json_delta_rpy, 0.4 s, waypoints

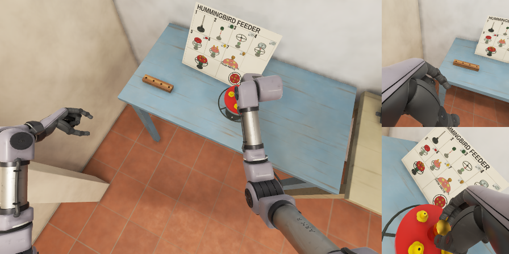R 593 -286 181, 0 1 -100, 98 -19 0, 25, tips 15 25 124, 22 65 125, 5 65 125, -12 41 57, -27 39 53. L 520 331 227, -9 -61 -78, -99 0 11, 31, tips 15 -15 125, 23 -79 126, 5 -43 74, -11 -40 66, -27 -38 59. Base. Camera 215 -8 855, 36 -5 -93, -15 -99 0

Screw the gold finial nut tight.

{"right": {"position": {"x": 1.1, "y": -0.8, "z": -1.2}, "rotation": {"roll": -0.3, "pitch": -0.1, "yaw": -51.2}, "grip": 0.11, "thumb": {"thumb_x": 1.2, "thumb_y": 15.7, "thumb_z": -4.0}, "index": {"index_x": -1.0, "index_y": -7.6, "index_z": -2.0}, "middle": {"middle_x": 0.0, "middle_y": -8.0, "middle_z": -2.9}, "ring": {"ring_x": 0.0, "ring_y": 1.0, "ring_z": -0.6}, "little": {"little_x": 0.0, "little_y": 0.8, "little_z": -1.8}}, "left": {"position": {"x": 0.0, "y": -0.4, "z": -0.1}, "thumb": {"thumb_x": -0.1, "thumb_y": -0.1, "thumb_z": 0.0}, "index": {"index_x": -0.2, "index_y": 0.7, "index_z": 0.0}, "middle": {"middle_x": 0.0, "middle_y": 0.3, "middle_z": -0.2}, "ring": {"ring_x": -0.1, "ring_y": 0.0, "ring_z": 0.1}, "little": {"little_x": -0.3, "little_y": 0.1, "little_z": 0.1}}}
